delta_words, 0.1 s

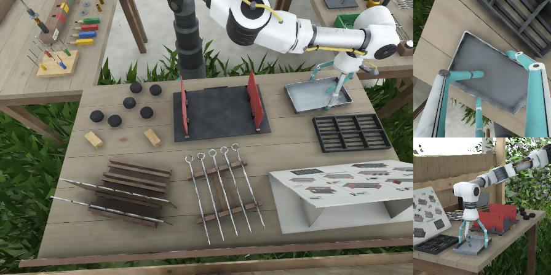R 454 681 534, 3 100 1, -98 3 -18, 91, tips 0 -2 190, 71 28 201, -71 28 201. Base. Camera 697, -4 89 45, 100 4 0

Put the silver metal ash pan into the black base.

R left 6 near 1 tipaway 0 close 18t500502500i454486500m546486500 B500500500
